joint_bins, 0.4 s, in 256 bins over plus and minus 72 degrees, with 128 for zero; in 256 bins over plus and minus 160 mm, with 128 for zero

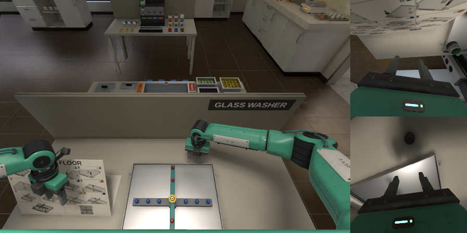R joints 57 27 -91 85 -113 74 -106, 529 -102 105, -11 2 -99, -22 -98 0, 56. L joints 70 82 -105 126 76 -81 28, 299 428 239, -33 10 -94, -31 -95 0, 53. Torso joints 917. Base. Head 0 48. Camera 134 2 866, 67 0 -75, 0 -100 0

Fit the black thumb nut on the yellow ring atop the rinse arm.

130 124 126 106 127 117 96 130 128 128 128 128 128 128 128 123 128 128 128 128 128 128
